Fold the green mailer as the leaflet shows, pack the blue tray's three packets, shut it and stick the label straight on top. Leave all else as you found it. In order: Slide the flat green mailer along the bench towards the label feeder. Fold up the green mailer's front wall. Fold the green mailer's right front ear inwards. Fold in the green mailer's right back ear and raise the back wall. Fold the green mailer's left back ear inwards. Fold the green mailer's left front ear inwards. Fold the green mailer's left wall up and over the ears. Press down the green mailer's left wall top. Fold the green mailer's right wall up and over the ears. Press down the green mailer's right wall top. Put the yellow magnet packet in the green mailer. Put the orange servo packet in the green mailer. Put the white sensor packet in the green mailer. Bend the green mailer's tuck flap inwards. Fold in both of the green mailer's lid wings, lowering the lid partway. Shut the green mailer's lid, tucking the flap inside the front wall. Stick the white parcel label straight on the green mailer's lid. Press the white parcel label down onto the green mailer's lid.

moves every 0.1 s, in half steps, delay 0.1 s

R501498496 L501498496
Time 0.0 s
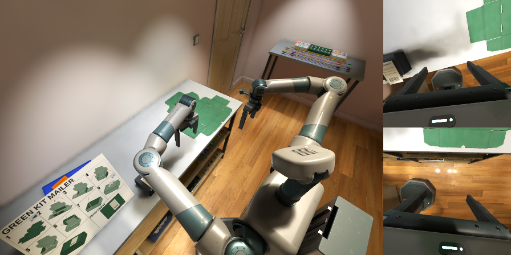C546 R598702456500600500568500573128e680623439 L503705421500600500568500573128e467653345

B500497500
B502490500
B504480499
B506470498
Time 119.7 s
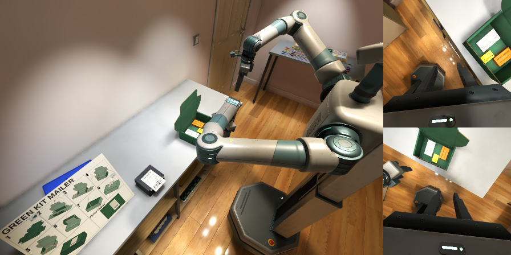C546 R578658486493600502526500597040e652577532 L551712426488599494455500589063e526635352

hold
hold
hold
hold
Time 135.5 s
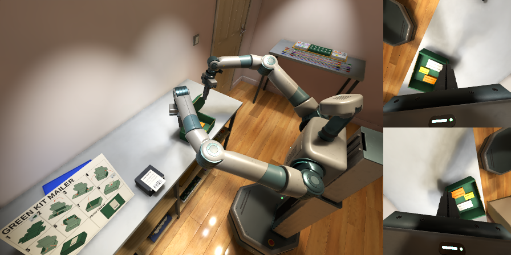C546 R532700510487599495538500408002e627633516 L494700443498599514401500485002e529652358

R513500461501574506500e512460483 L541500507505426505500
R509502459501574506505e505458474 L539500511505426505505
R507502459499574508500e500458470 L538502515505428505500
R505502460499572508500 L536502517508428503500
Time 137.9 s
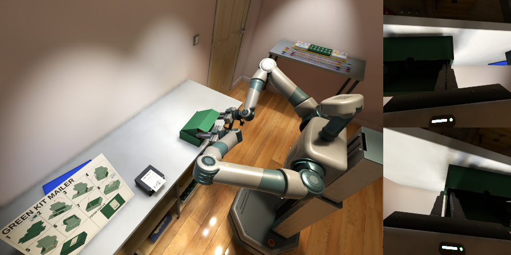C546 R546722490424549543452502412020e631642524 L519722444424549542457510410002e525666348

R521484491e506490501
R540472487500498498500e518478502
R550466501506492489500e543462512
R549468523511486475500e571466531
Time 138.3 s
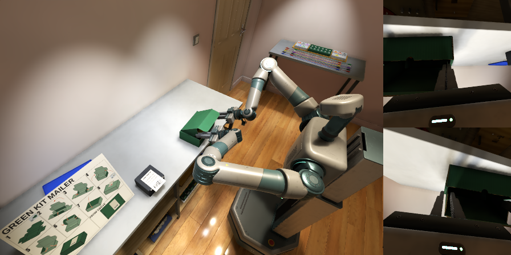C546 R549719489424549543452503412020e632641524 L519722444424549542457510410002e525666348

R539466539517480466500e586466535
R531462544519474460505e592470536
R520450531526464455500e581446515
R510438515533452450503e568420491
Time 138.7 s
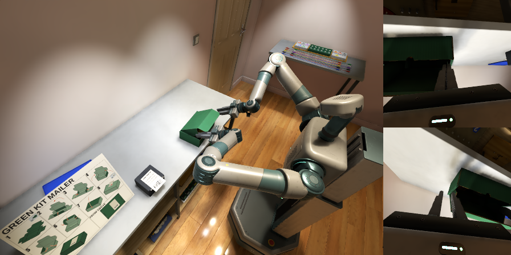C546 R556713496431561539468522408025e648633530 L519722444424549542457510410002e525666348

R500422498537444446500e553394463
R496414487540438443504e537390446
R491416479540438445500e517418450
R486426472537440446505e494440453
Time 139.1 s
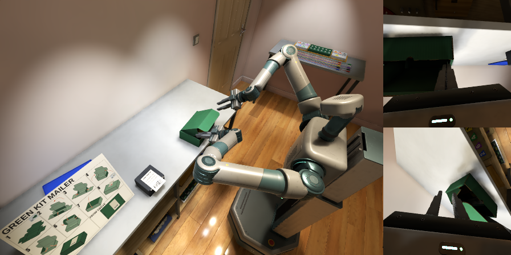C546 R556702496439572533504544410032e655620526 L519722444423549542457510410002e525666348

R475448458536442456500
R463466443535442462504
R448482421537438466500
R436492405538434469505e407480421
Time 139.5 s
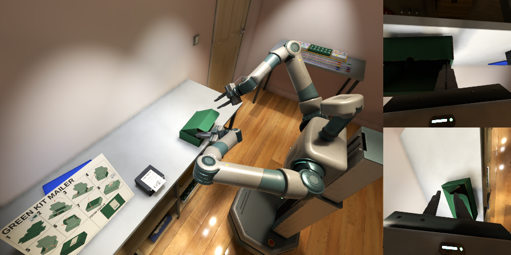C546 R551694489447580530543555429041e652611518 L519722444423549542457510410002e525666348

R429504394534442474500e396488414
R429510392525458481510e398496414
R445512410515476490500e418504431
R464510437e444506452
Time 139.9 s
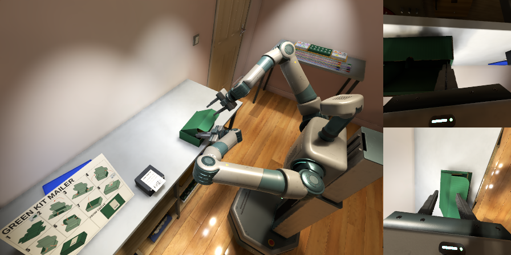C546 R540694472451582529569557456056e637608504 L519722444423549542457510410002e525666348

R484504466
hold
hold
hold
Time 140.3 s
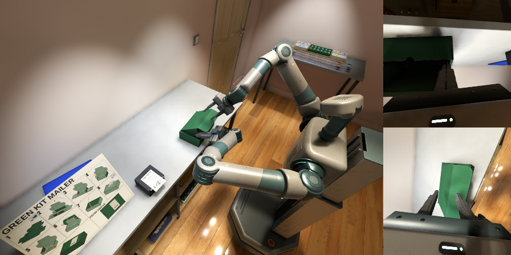C546 R536695466451582529571557459056e630608497 L519722444423549542457510410002e525666348

hold
hold
R502498502 L502498500
hold
R500498502
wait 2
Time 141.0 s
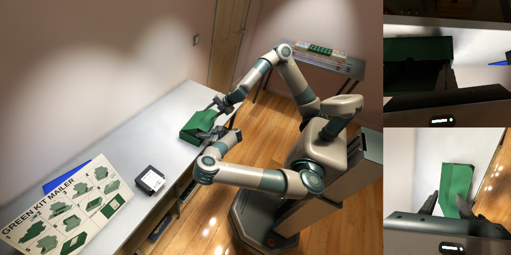C546 R536695466450582529571557459056e630608498 L519722444423549542457510410002e525666348

hold
R502514500500498500500 L497498494489508507500
R502530500 L491498489480516514518e500476482
R502530500 L491498489480516514500
R502518500
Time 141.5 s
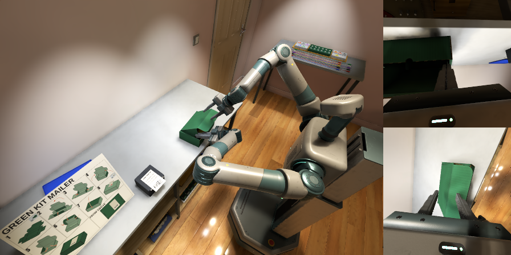C546 R536698467450582529571557460056e629610498 L518722443424549542452502412020e526663346

L501498496
L505494495
L520484484
L532474470498500498500
